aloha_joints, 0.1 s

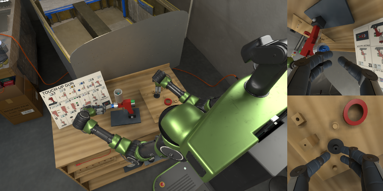R joints -18 22 82 -31 -79 -128, 631 -104 964, -1 0 -100, -81 58 1, 20, tips 0 -19 146, 12 18 147, -12 18 147. L joints 32 21 87 44 -75 -155, 633 345 1075, 27 -80 -54, 86 45 -25, 11, tips 0 15 146, 12 -13 146, -12 -13 147. Torso joints 736. Base. Camera -84 457 2066, 52 -32 -79, -53 -85 -1
[0.558, 0.368, 1.527, 0.768, -1.302, -2.700, 0.09, 0.000, 0.015, 0.146, 0.012, -0.013, 0.146, -0.012, -0.013, 0.147, -0.309, 0.381, 1.433, -0.549, -1.384, -2.228, 0.16, 0.000, -0.019, 0.146, 0.012, 0.018, 0.147, -0.012, 0.018, 0.147, 0.736, 0.000, 0.000, 0.000]

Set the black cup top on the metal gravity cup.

[0.558, 0.368, 1.528, 0.768, -1.302, -2.700, 0.09, 0.000, 0.015, 0.146, 0.012, -0.014, 0.146, -0.012, -0.013, 0.147, -0.310, 0.376, 1.404, -0.554, -1.353, -2.209, 0.16, 0.000, -0.019, 0.146, 0.012, 0.018, 0.147, -0.012, 0.018, 0.147, 0.736, 0.000, 0.000, 0.000]
